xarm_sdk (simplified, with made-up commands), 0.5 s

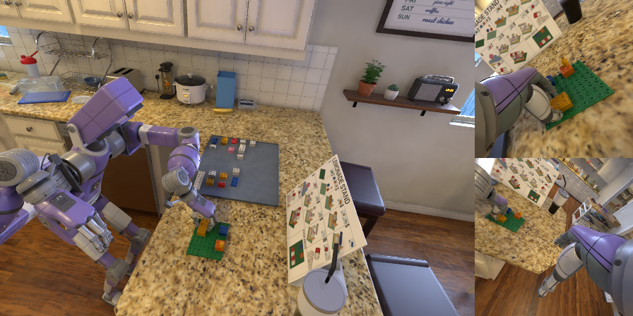R 382 -335 245, 0 0 -100, 100 0 0, 96, tips 15 -12 123, 21 106 124, 4 106 125, -13 107 122. L 580 -57 27, 0 0 -100, -99 -12 0, 29, tips 14 -22 124, 23 -66 126, 5 -66 125, -10 -42 56. Base. Camera 811 -610 782, -18 79 -58, 96 27 8
right.set_servo_cartesian([382.0, -334.5, 244.9, 180.0, 0.0, 90.0])
right.set_gripper_position(850)
right.move_thumb(14.9, -12.1, 123.1)
right.move_index(21.1, 105.7, 124.2)
right.move_middle(4.0, 106.3, 125.3)
right.move_ring(-12.5, 106.7, 121.6)
left.set_servo_cartesian([579.6, -57.2, 27.3, 179.9, -0.1, -83.3])
left.set_gripper_position(253)
left.move_thumb(14.4, -22.4, 124.3)
left.move_index(22.6, -66.1, 125.7)
left.move_middle(5.1, -65.8, 124.7)
left.move_ring(-9.9, -42.5, 56.3)
base.move(0.0, 0.0, 0.0)

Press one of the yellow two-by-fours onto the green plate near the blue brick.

right.set_servo_cartesian([382.0, -334.6, 245.3, 180.0, 0.0, 90.0])
left.set_servo_cartesian([578.6, -57.3, 42.7, 179.7, 0.0, -83.3])
left.set_gripper_position(374)
left.move_thumb(14.4, -17.4, 124.2)
left.move_index(23.6, -73.8, 125.3)
left.move_middle(6.1, -74.8, 124.7)
left.move_ring(-9.9, -40.5, 62.3)
base.move(0.0, -0.1, 0.0)
